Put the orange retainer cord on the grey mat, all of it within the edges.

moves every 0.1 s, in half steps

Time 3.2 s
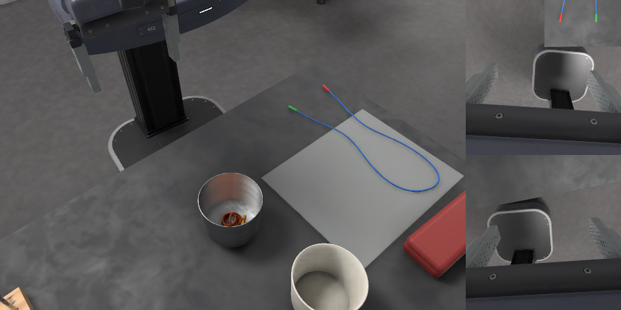C551 R463584360500600500416500446110e410490405 L547568415500600500416500446110e528486488

R499498503500500500460 L499498503
R504500495500500500460
R513504486500500500460
R526510472
R542514455500500500460
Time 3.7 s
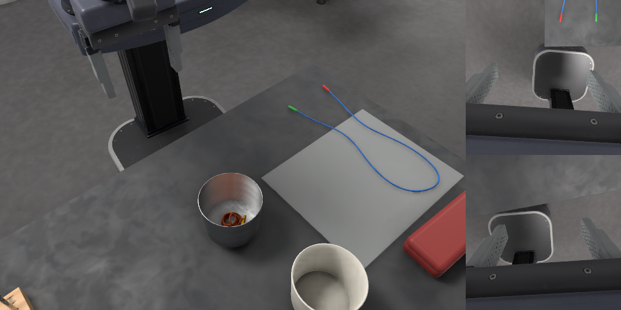C551 R468585355500600500416500446083e413492402 L547568416500600500416500446110e528486488

R555518441500500500460
R562522433499500498464
R563524432
R565526431
R562530433
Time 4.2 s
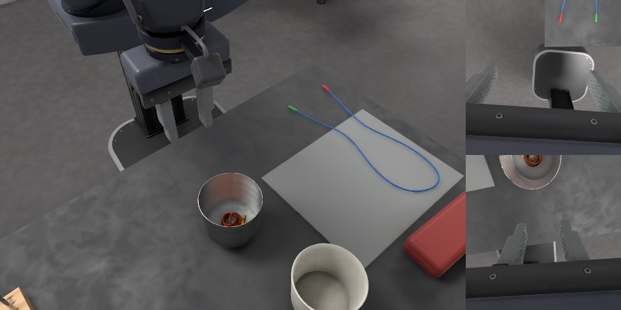C551 R485592336500600501416500446040e429505389 L547568416500600500416500446110e528486488

R561536436498500501500
R549536448
R539538459
R522532474
R511526487
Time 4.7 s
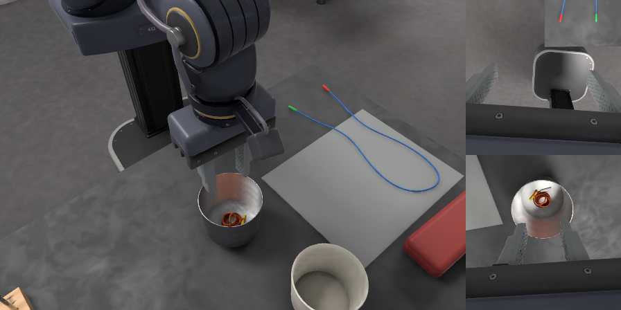C551 R495602324499600500416500446040e443523380 L547568416500600500416500446110e528486489

R503514496
hold
hold
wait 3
R497498504
hold
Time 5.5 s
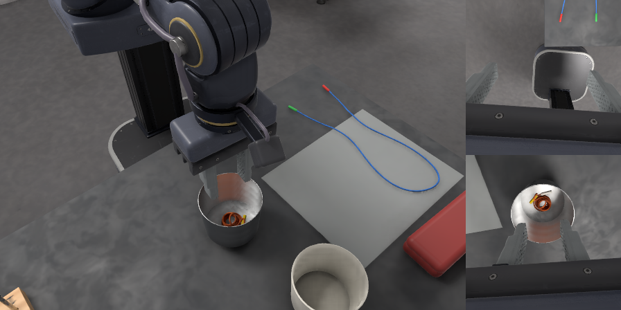C551 R495603324500600500416500446040e444524380 L547568416500600500416500446110e528486488

hold
R499500503500498500503
R499512503500492500500
R500528500500484500500
R500548500502478499500
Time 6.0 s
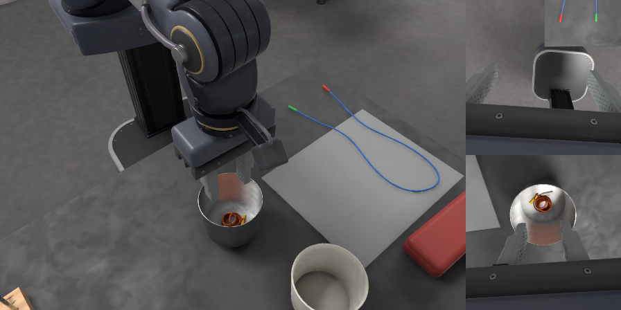C551 R495605324499600500418500443040e444525379 L547568416500600500416500446110e528486488

R498562501501476497500
R497568504499474498500
R498564501500474500500
R501546502500480500500
R499532503500486500500
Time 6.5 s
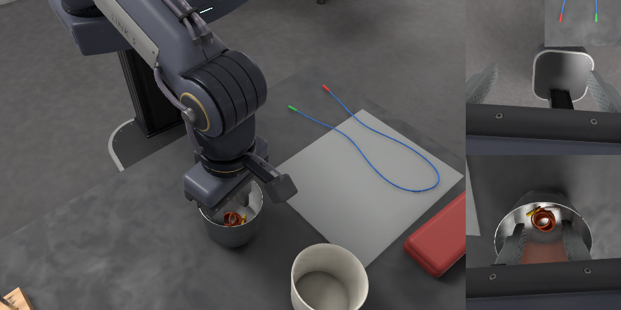C551 R495622324500600501433501425043e445534376 L547568416500600500416500446110e528486488

R496522502
R498516501499498498500
R498508501
hold
hold
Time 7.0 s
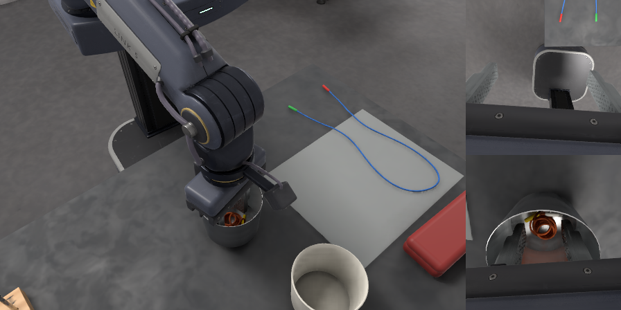C551 R495627324501600501437501422043e445535375 L547568416500600500416500446110e528486489

R501498502498500501493
hold
R499498503500500500500
R498498501500500500493
R498498501500500500493
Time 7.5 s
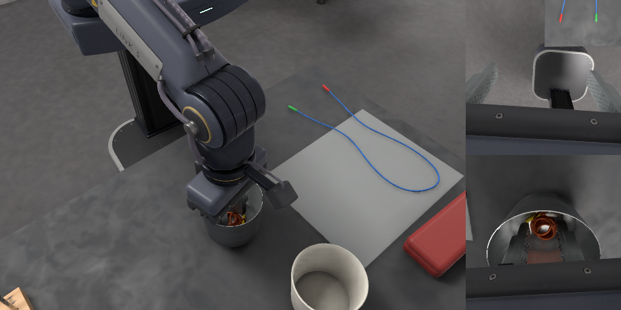C551 R495627324500600500437500422032e445535375 L547568416500600500416500446110e528486488

R498498501500500500493
R498498501500500500493
R499498503500500500493
R499500503500500500493
R498498501500500500493
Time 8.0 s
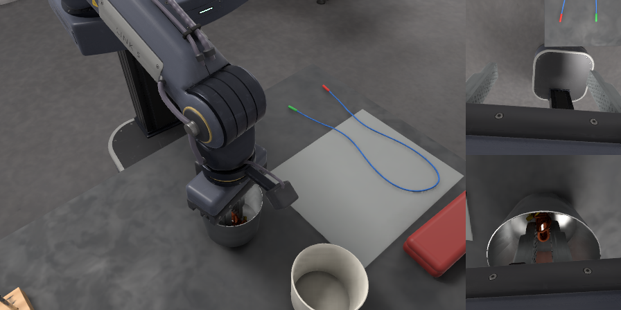C551 R495627324500600500437500422015e445536375 L547568416500600500416500446110e528486488

R498498501500500500494
R499498503500500500496
hold
R498498501500500500497
hold
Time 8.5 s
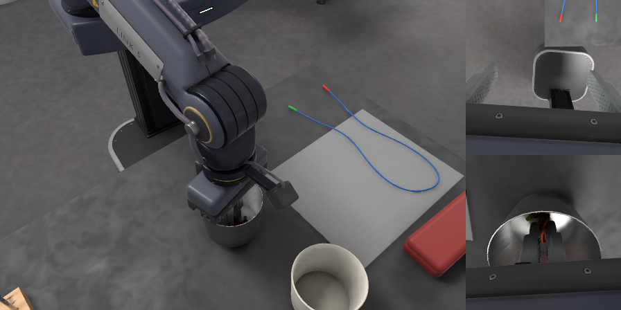C551 R495626324500600500437500422007e445536375 L547568416500600500416500446110e528486488

hold
hold
hold
hold
R499486503
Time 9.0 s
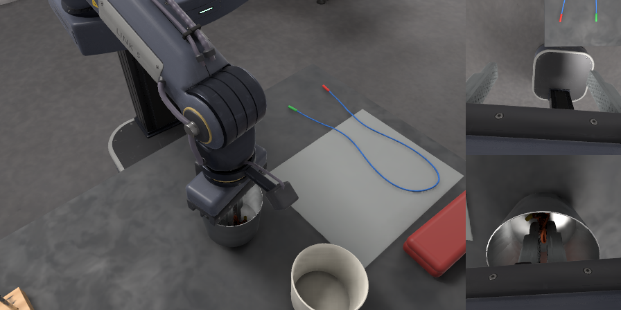C551 R495627324500600500437500422007e445536375 L547568416500600500416500446110e528486488

R499472503
R498448501
R498428501
R499410503
R499402503
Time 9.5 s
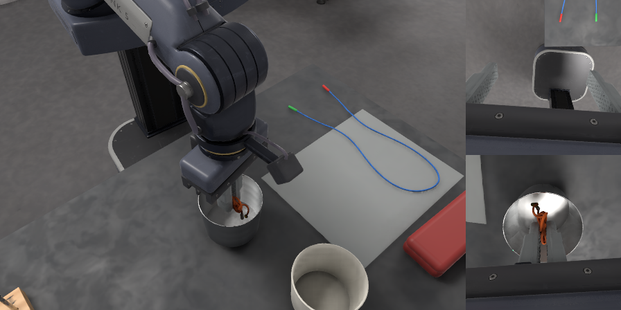C551 R495611324500600500437500422007e443528378 L547568416500600500416500446110e528486488

R498398501
R498402501
R501410502
R499420503
R499442503
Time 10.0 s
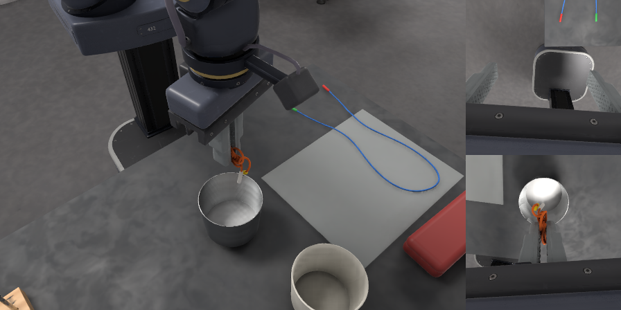C551 R496586324500600500437500422007e443520382 L547568416500600500416500446110e528486488

R498462501
R496482502
R496494502
hold
hold
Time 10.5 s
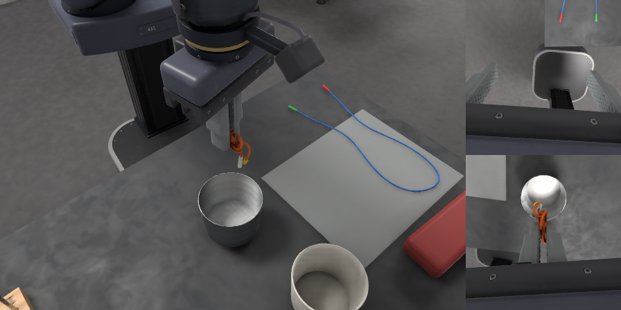C551 R495581324500600500437500422007e443519383 L547568416500600500416500446110e528486488

hold
hold
R510502506499500498500
R527506513498500496500
R549510524495500496500
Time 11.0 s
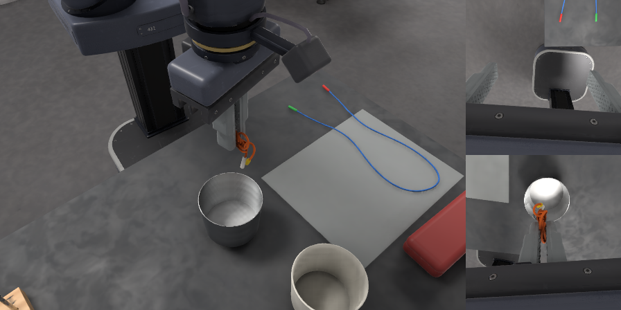C551 R498582325501600500437501422007e444520383 L547568416500600500416500446110e528486488

R568514529494500494500
R581520536494500494500
R592524539494500492500
R592528539494500492500
R587538539494500494500
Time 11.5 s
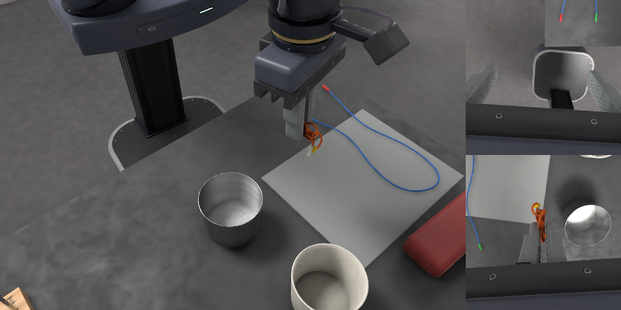C551 R518587333506600495437500422007e456525387 L547568416500600500416500446110e528486488

R575556534494500494500
R563572528494500494500
R542584518496500493500
R524590510496500493500
R506588503
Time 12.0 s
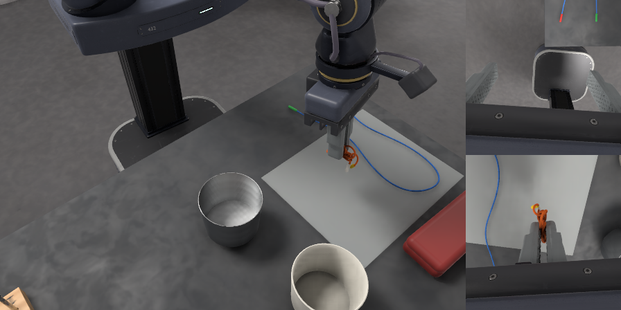C551 R536608340511599490437500422007e465535389 L547568416500600500416500446110e528486488

R499582503e501538486
R498564501499500498500
R498544501
R496530502
R498520501
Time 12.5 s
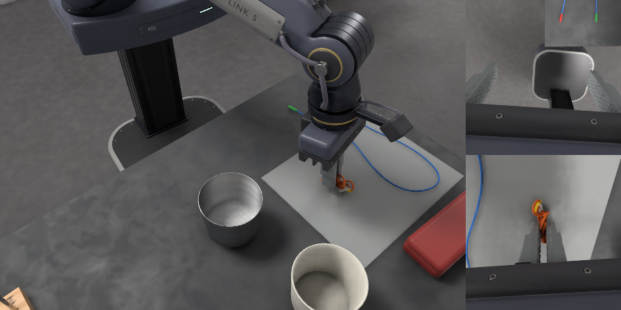C551 R536625340512599490437500422007e466542387 L547568416500600500416500446110e528486488

R498510501
hold
hold
hold
hold
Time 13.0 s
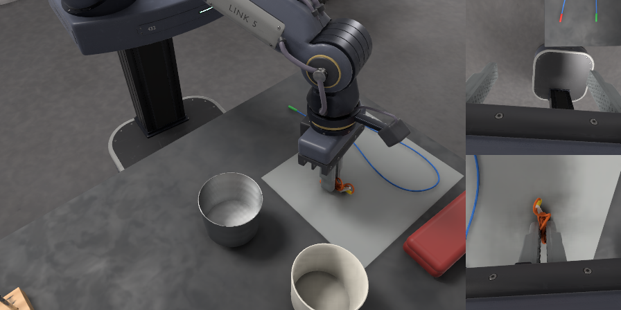C551 R536626340512599490437500422007e466543387 L547568416500600500416500446110e528486488

R498498501500500500540
R498498501500500500540
R496498502500500500540
R496498502500500500540
R498498501500500500528
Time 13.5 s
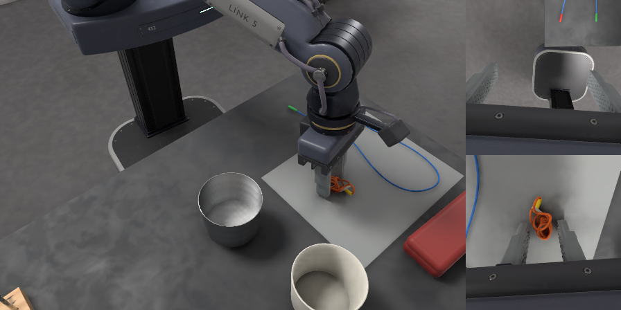C551 R536626340512599490437500422034e466543387 L547568416500600500416500446110e528486488

hold
hold
hold
hold
R498488501
R496476502
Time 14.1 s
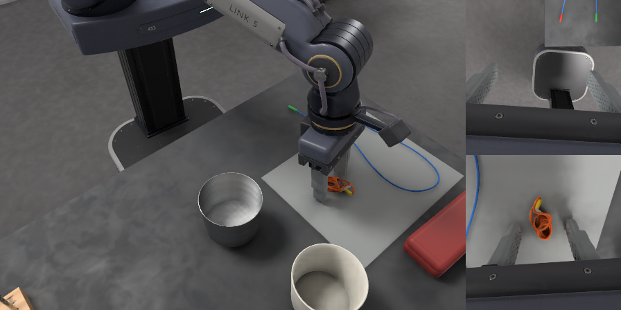C551 R536626340512599490437500422055e466543387 L547568416500600500416500446110e528486488

R496454502
R497434504
R494416510
R487410518
R482414526
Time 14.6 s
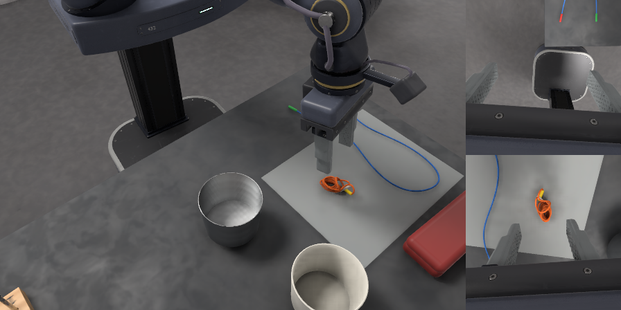C551 R535610341512599490437500422055e463531389 L547568416500600500416500446110e528486488

R479426529
R480448527500500500500
R485466519
R492482511
hold
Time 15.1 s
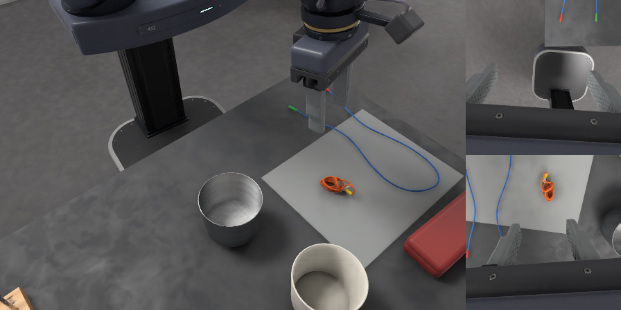C551 R531595347513599489437500422055e457519392 L547568416500600500416500446110e528486488

hold
hold
hold
hold
hold
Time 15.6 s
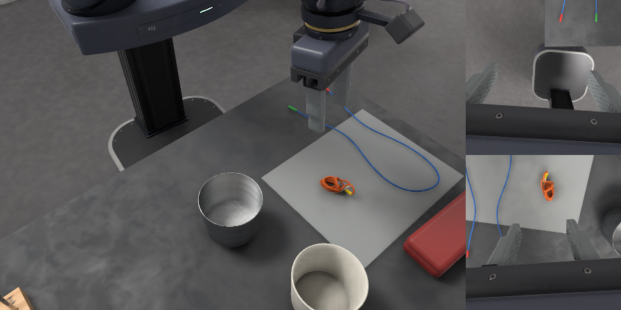C551 R531595347512599490437500422055e458520392 L547568416500600500416500446110e528486488

hold
hold
hold
hold
hold
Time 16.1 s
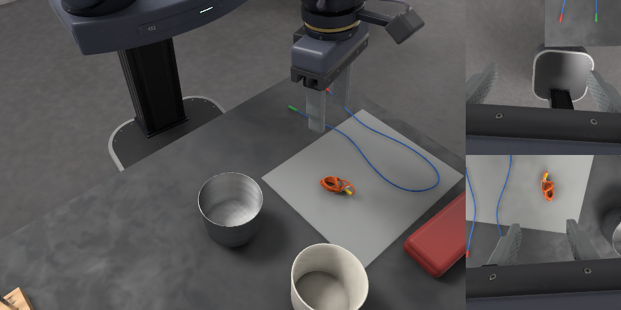C551 R531595347512599490437500422055e458520392 L547568416500600500416500446110e528486488

done
